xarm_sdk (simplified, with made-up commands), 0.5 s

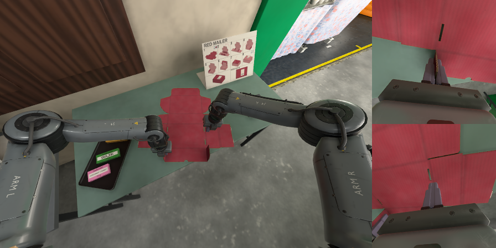R 555 -130 49, 0 11 -99, 1 -99 -11, 0. L 420 120 29, 0 0 -100, 0 -100 0, 6. Base. Head 0 62. Camera 225 0 733, 47 0 -88, 0 -100 0
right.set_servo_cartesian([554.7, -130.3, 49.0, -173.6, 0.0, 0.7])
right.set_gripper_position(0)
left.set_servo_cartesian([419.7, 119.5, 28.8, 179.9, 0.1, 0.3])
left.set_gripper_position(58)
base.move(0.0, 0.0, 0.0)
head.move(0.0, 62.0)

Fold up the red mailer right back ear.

right.set_servo_cartesian([632.4, -198.2, 37.2, -179.2, -0.1, 0.7])
left.set_servo_cartesian([419.0, 119.5, 25.0, 179.9, -0.1, 0.1])
left.set_gripper_position(0)
base.move(0.0, 0.1, 0.0)
